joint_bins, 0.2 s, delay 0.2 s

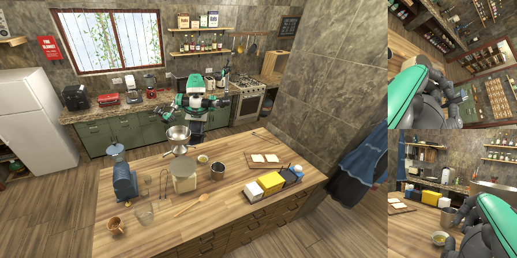R joints 63 20 -3 89 84 -84 -2, 567 -112 299, -1 73 -68, 66 52 54, 10, tips 17 29 106, 18 65 107, 6 44 75, -10 40 66, -22 39 60. L joints 124 24 -10 77 57 -106 113, 418 196 718, 42 -91 4, -87 -39 29, 1, tips 18 -35 106, 20 -56 108, 6 -46 63, -10 -44 56, -23 -42 51. Torso joints 236. Base. Camera 1841 269 1155, -80 -13 -58, -16 99 0

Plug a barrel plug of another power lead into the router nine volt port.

128 128 127 127 128 128 128 28 128 128 128 128 128 128 128 128 128 128 128 128 128 128 128 128 128 128 128 128 128 127 0 128 128 128 128 128 128 128 128 128 128 128 128 128 128 128 128 129 129 129
